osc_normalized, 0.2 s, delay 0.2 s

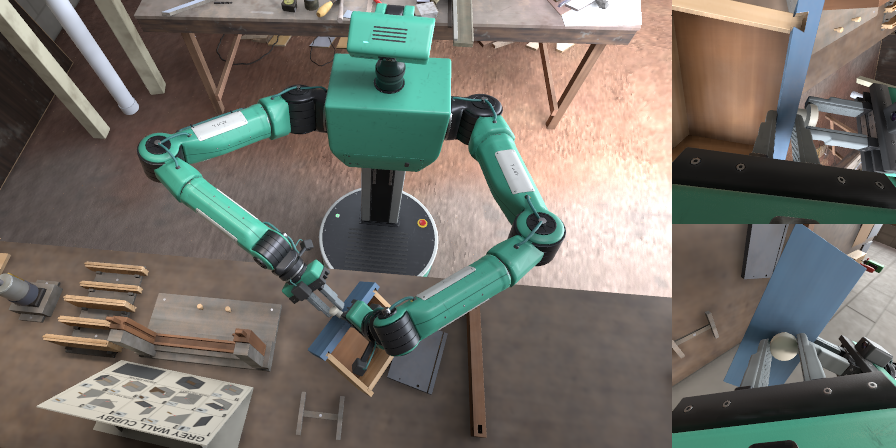R 617 -85 289, 41 72 -56, -32 69 65, 30. L 641 -42 290, -28 -49 -83, -41 -72 56, 18. Base. Camera 899 13 1269, -46 -11 -88, -13 99 -5

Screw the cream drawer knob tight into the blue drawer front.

[0.003, -0.001, -0.004, 0.301, 0.503, -0.401, 0.62, 0.000, 0.000, 0.000, 0.000, 0.000, 0.000, 1.00, 0.000, 0.000, 0.000]
